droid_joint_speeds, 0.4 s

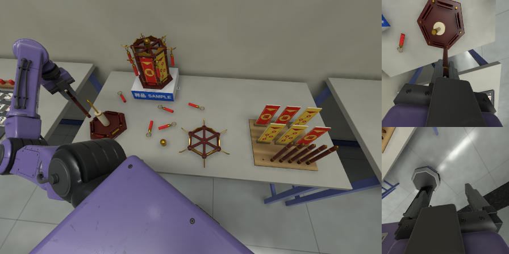R joints 133 100 77 125 -6 -162 101, 330 -419 354, 0 0 -100, 0 -100 0, 94. L joints 134 127 76 84 -65 -140 -81, 174 740 196, 0 -1 -100, -100 0 0, 15. Torso joints 806. Base. Head 37 57. Camera 105 43 708, 43 33 -84, 61 -80 0

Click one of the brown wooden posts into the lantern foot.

[0.00, 0.01, 0.01, 0.01, 0.01, -0.01, 0.01, 0.00, 0.07, 0.08, -0.09, 0.01, -0.18, 0.14, -0.13, 1.00, 0.000, 0.000, 0.000, 0.000, 0.00, 0.00]
